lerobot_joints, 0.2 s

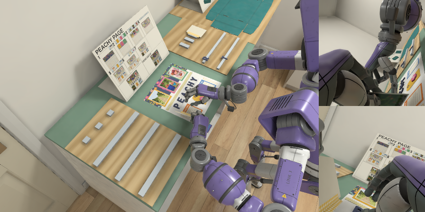R joints 91 6 -88 111 -10 -77 89, 480 204 61, 47 40 -78, 78 22 59, 20, tips 15 29 124, 24 64 125, 6 65 125, -10 40 66. L joints -28 63 46 121 -23 41 62, 401 289 94, 66 -41 -63, -14 75 -64, 0, tips 16 -41 124, 24 -53 125, 6 -53 125, -10 -41 61. Torso joints 364. Base. Camera 178 788 947, 37 -44 -82, -76 -65 0
{"right_j1.pos": 90.8, "right_j2.pos": 6.1, "right_j3.pos": -88.3, "right_j4.pos": 111.1, "right_j5.pos": -10.4, "right_j6.pos": -77.3, "right_j7.pos": 89.4, "right_grip.pos": 21, "right_thumb_x.pos": 15.4, "right_thumb_y.pos": 29.3, "right_thumb_z.pos": 124.1, "right_index_x.pos": 23.7, "right_index_y.pos": 64.3, "right_index_z.pos": 125.0, "right_middle_x.pos": 6.3, "right_middle_y.pos": 64.5, "right_middle_z.pos": 125.0, "right_ring_x.pos": -9.9, "right_ring_y.pos": 40.1, "right_ring_z.pos": 66.3, "left_j1.pos": -27.7, "left_j2.pos": 63.1, "left_j3.pos": 45.9, "left_j4.pos": 121.0, "left_j5.pos": -22.7, "left_j6.pos": 41.2, "left_j7.pos": 61.9, "left_grip.pos": 0, "left_thumb_x.pos": 15.6, "left_thumb_y.pos": -40.5, "left_thumb_z.pos": 124.5, "left_index_x.pos": 24.0, "left_index_y.pos": -53.0, "left_index_z.pos": 125.2, "left_middle_x.pos": 6.1, "left_middle_y.pos": -52.8, "left_middle_z.pos": 125.1, "left_ring_x.pos": -9.9, "left_ring_y.pos": -41.1, "left_ring_z.pos": 60.6, "t1.pos": 363.7, "forward.pos": 0.0, "left.pos": 0.0, "turn_left.pos": 0.0}

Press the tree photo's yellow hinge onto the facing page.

{"right_j1.pos": 90.8, "right_j2.pos": 6.1, "right_j3.pos": -88.3, "right_j4.pos": 111.1, "right_j5.pos": -10.4, "right_j6.pos": -77.3, "right_j7.pos": 89.4, "right_grip.pos": 21, "right_thumb_x.pos": 15.3, "right_thumb_y.pos": 29.3, "right_thumb_z.pos": 124.1, "right_index_x.pos": 23.7, "right_index_y.pos": 64.4, "right_index_z.pos": 125.0, "right_middle_x.pos": 6.3, "right_middle_y.pos": 64.6, "right_middle_z.pos": 124.9, "right_ring_x.pos": -9.9, "right_ring_y.pos": 39.7, "right_ring_z.pos": 66.4, "left_j1.pos": -27.5, "left_j2.pos": 62.9, "left_j3.pos": 45.5, "left_j4.pos": 121.1, "left_j5.pos": -22.8, "left_j6.pos": 41.2, "left_j7.pos": 61.6, "left_grip.pos": 0, "left_thumb_x.pos": 16.2, "left_thumb_y.pos": -44.9, "left_thumb_z.pos": 123.3, "left_index_x.pos": 23.5, "left_index_y.pos": -51.0, "left_index_z.pos": 124.7, "left_middle_x.pos": 6.0, "left_middle_y.pos": -50.5, "left_middle_z.pos": 124.5, "left_ring_x.pos": -9.8, "left_ring_y.pos": -41.1, "left_ring_z.pos": 60.9, "t1.pos": 363.7, "forward.pos": -0.1, "left.pos": 0.1, "turn_left.pos": 0.0}
